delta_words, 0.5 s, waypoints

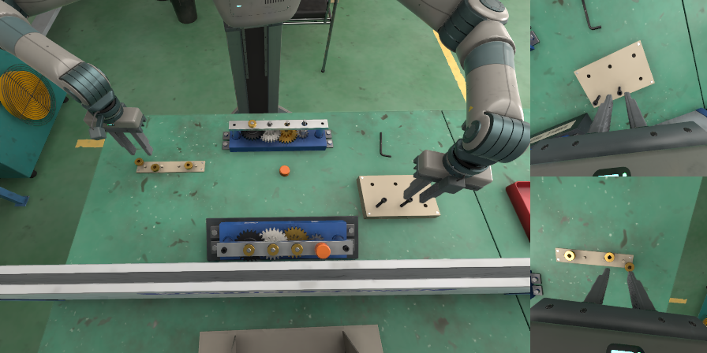R -387 660 417, 0 100 -2, -100 0 4, 41. L 382 621 248, 0 100 0, 97 0 -25, 28. Base. Camera 736, -1 90 44, 100 1 0

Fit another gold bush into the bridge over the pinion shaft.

R left 30 down 18 near 7 tipaway 1 ccw 2 L right 0 tipaway 0 B500500500
